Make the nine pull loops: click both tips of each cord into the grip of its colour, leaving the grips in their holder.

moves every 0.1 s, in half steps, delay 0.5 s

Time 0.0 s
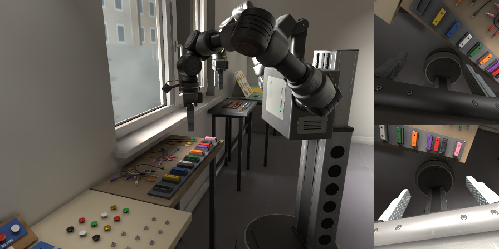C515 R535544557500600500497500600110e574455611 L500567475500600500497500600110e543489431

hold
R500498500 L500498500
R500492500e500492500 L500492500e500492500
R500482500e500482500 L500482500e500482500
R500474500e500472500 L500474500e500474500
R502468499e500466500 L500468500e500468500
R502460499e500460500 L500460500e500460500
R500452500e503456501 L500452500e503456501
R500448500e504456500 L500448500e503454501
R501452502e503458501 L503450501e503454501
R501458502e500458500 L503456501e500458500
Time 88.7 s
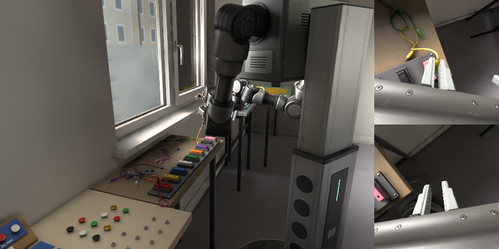C515 R558600612482595526570494571022e629569560 L520599588488588545581482556009e526570487

R500500500 B500500569
B500500563
B500500556
B500500545
R503500501 B500500531
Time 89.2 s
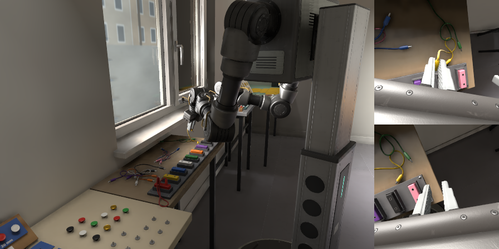C515 R526600597476595521550493586022e608569565 L495599564478588541565482574009e526570469

R504500503 B500500515
L502500504
hold
R501500502
L500498500
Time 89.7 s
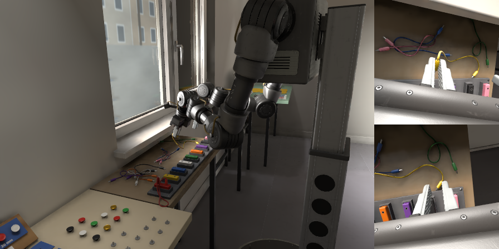C515 R505600581473595516533493594022e592569565 L481599543470588536549482585009e530570455

hold
hold
L500500500
hold
hold
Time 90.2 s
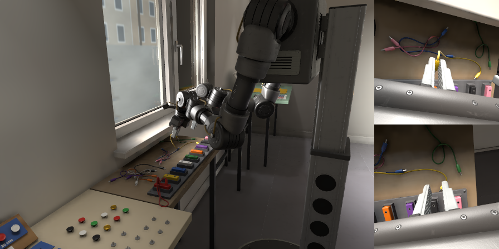C515 R505600581473595516532493594022e592569565 L480599542470588536549482585009e530570455

hold
R501504502497506499500
R504510503494514496500
R505518502492524493500
R506526504489530490500
R505528506486534489500
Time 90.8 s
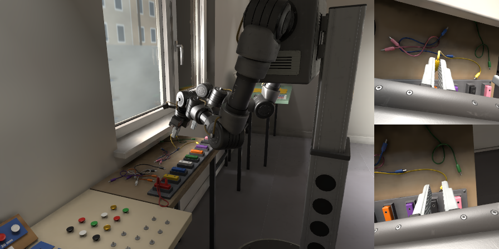C515 R505600581473595516532493594022e592569565 L480599542470588536549482585009e530570455

R506526504486536489500
R506526504486534489500
R506528504486534489500
R506526504486534489500
R506526504486536489500
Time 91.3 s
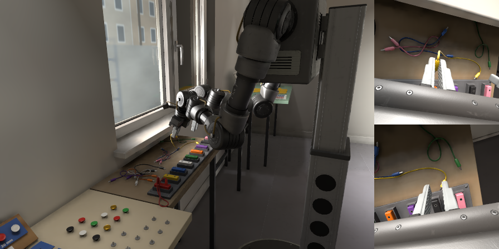C515 R506605581481597513549498587022e588568564 L480599542470588536549482585009e530570455

R506526504486536489500
R506528504488534488500
R504528505489530490500
R504528503487524491500
R501528502488514493500
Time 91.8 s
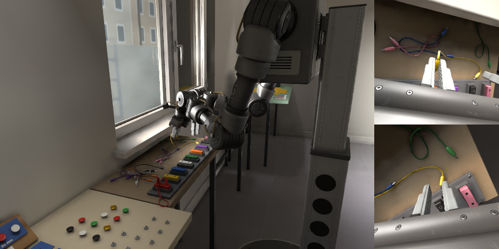C515 R507612582494600504574502567022e581566561 L480599542470588536549482585009e530570455

R500528500490506493500
R501522497494500496500
R501514497
R502506499497500499500
hold
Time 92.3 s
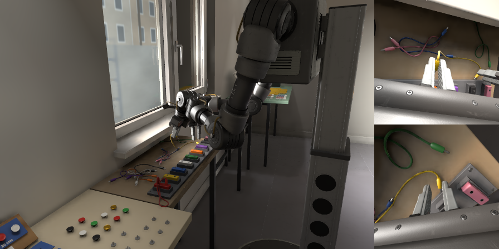C515 R509620583504600492590500544022e573563558 L480599542470588536549482585009e530570455

R500502500500500500500
hold
R500502500500500500478
hold
hold
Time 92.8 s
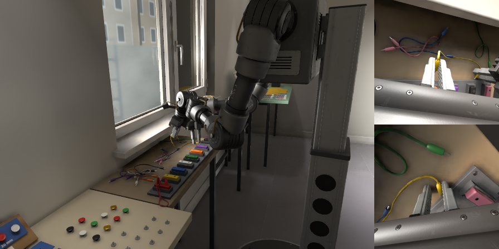C515 R509624583506599487590500543022e571562557 L480599542470588536549482585009e530570455

hold
hold
hold
R501494502503500501500
R501482502508500503500
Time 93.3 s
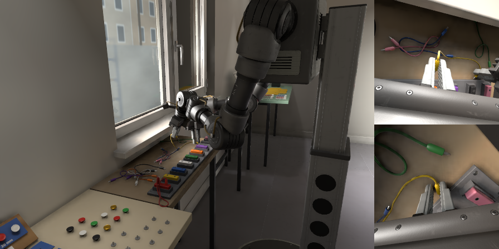C515 R509624583506599487590500543009e571562557 L480599542470588536549482585009e530570455

R501464502513496509500
R503450501518492514500
R506442499517488518500
R507442497516482521500
R509442496517478523500
R511440495516478525500
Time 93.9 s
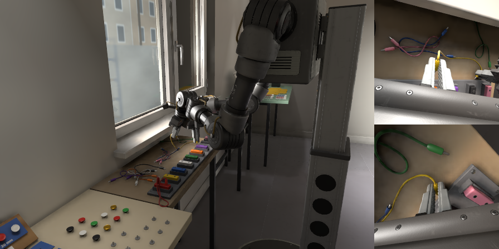C515 R509620583503600493590500544008e574564558 L480599542470588536549482585009e530570455

R510440493515476526500
R509442491515476526500
R510450484516476525500e551510509 L504498494501502502500
R510464473516476525500e554510506 L508494485503506505500
R511476462518476525500e555510501 L514488469506514513500
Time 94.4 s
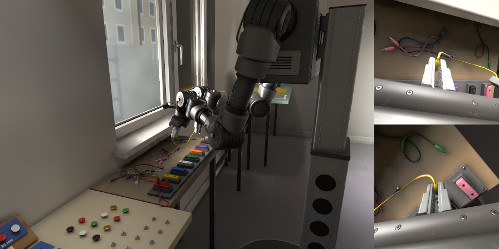C515 R511604583483598508581509559008e590568566 L480599542470588536549482585009e530570455

R511484453519478522500e559508503 L523482454508520518500
R511488448519478522500e559506503 L528480443510524522500
R511488448515476524500e556504498 L530480442511524524500
R511488448514476525500e560510477 L530478442509524524500
R510490447514476525500e570512447 L530478442509522524500
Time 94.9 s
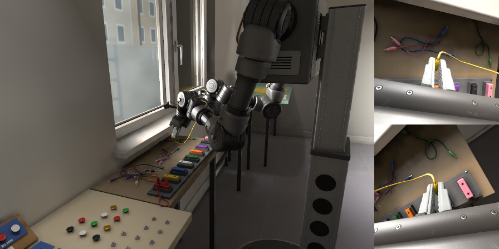C515 R513593577458590515562516577008e604571568 L482597539468586539554483582009e531571449

R510488447514476525500e577510438 L528478443508522527500
R511488448513476523500e574502459 L528480443508520527500e485480401
R509490458508480518500e557496489 L523484454506516522500e511488429
R508494474504486514500e536494505 L514490474504510514500
R503498488 L507496490
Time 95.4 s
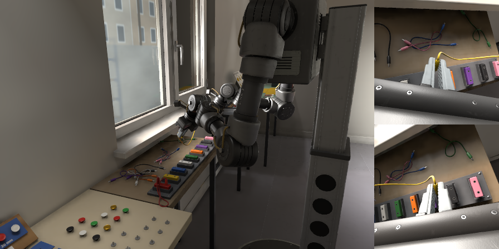C515 R516590563437576516541515590008e620573565 L490591524460574554573490567009e533573422

R500500496 L501500497
R499500498500498500500 L497500499500500500500
hold
hold
hold
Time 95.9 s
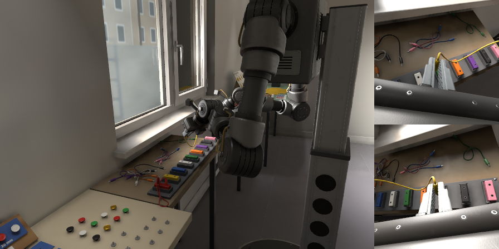C515 R518588554425565511525513596008e632573560 L495588514456564563582500557009e532569405

hold
hold
hold
B500500501
B500500507
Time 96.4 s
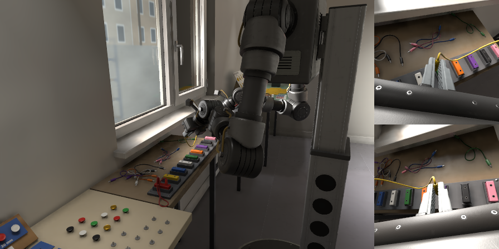C515 R518588554424565510524513596008e633573561 L495588514456564563582500557009e532569405

B500500518
B500500530
B500500540
R499500498 L501500497 B500500549
R499500498 L501500497 B500500557
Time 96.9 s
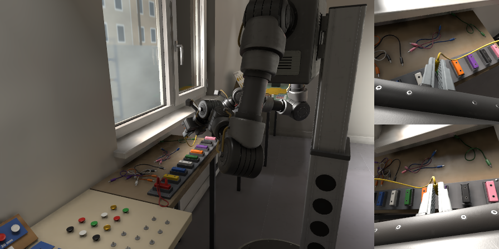C515 R518588553424565510523513596008e632573561 L495588513456564563582500558009e532569405

B500500564
B500500569
B500500574
R499498498 B500500577
B500500578
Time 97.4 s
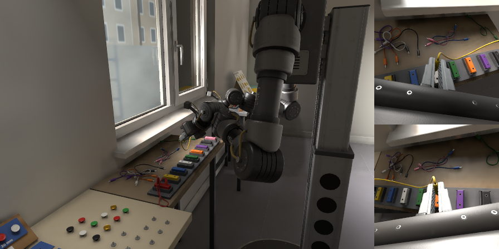C515 R507588539424565497507513599008e618573565 L491588495446564555571500570009e545569395

B500500577
B500500575
B500500571
B500500565
R501500502 B500500559
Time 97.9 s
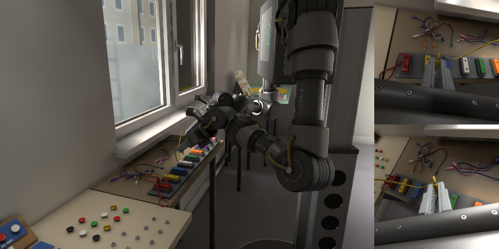C515 R494588510428565476479513597008e593573566 L490588464433564537549500587009e571569383

B500500551
B500500541
B500500532
B500500521
R499500503 B500500510
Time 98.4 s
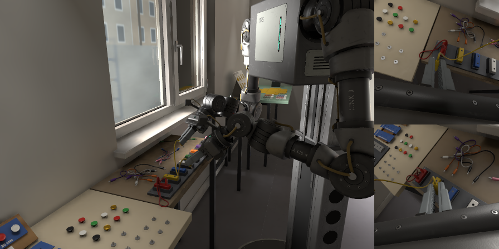C515 R489588481436565458455513588008e571573561 L498588436426564519524500597009e598569378

L499500503
hold
hold
hold
hold
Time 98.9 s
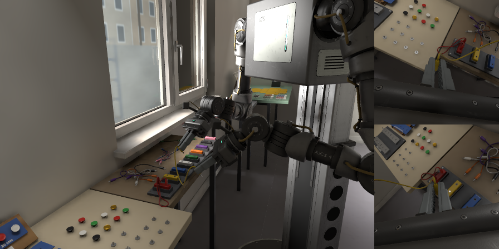C515 R490588470441565452446513583008e562573558 L504588425424564511514500599009e608569379

hold
hold
hold
hold
hold
R496504500498504505500 L489504505501504506500
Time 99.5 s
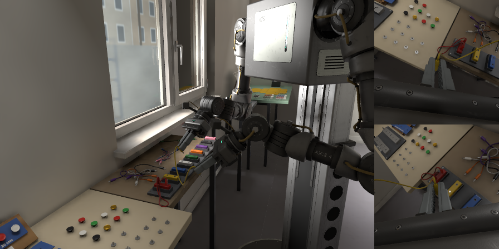C515 R489588470441565451446513583008e562573558 L503588426424564511514500599009e608569379

R489512501499508512500 L477510513503508512500
R483522501499512521500 L465516519507516519500
R478528504497518528500 L454520524510522526500
R476530505497522532500 L448524531509524529500
R477530507497524532500 L448524531507524530500
R477530508496524530500 L457520527507520525500
R477530508496524529500 L467516520506516522500
R477530507495524527500 L481508511
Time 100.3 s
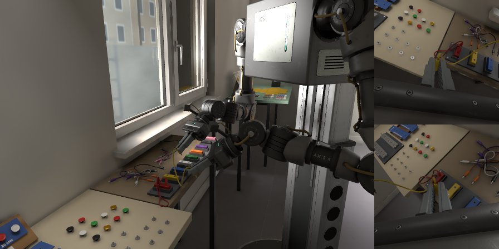C515 R487591470432557455450509586008e570574553 L497590428419556518522499598009e605567374

R478530506495526527500
R481530507495526527500
R484528508495522522500
R488524503496516515500
R493522503497508508500
